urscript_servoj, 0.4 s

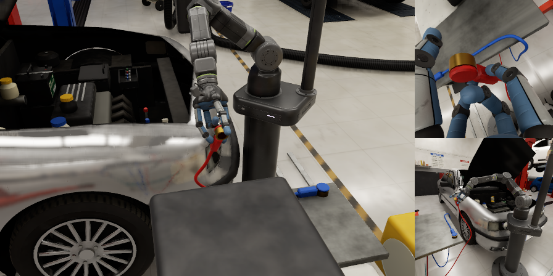R joints 51 51 80 96 136 -37 -23, 635 141 981, 48 47 -74, -37 -66 -65, 50, tips 0 -86 147, 13 1 149, 0 -21 94, -20 -2 153. Camera 1378 612 1537, -70 -47 -54, -55 84 -1
servoj([0.8828, 0.8872, 1.4021, 1.6701, 2.3754, -0.6516, -0.4054])
rq_move(171)
set_thumb([0.000, -0.086, 0.147])
set_index([0.013, 0.001, 0.149])
set_middle([0.000, -0.021, 0.094])
set_ring([-0.020, -0.002, 0.153])

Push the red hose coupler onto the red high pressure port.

servoj([1.0851, 0.7067, 1.3680, 1.8109, 2.4148, -0.5095, -0.1528])
set_index([0.006, 0.001, 0.146])
set_middle([0.000, -0.020, 0.094])
set_ring([-0.011, -0.002, 0.149])
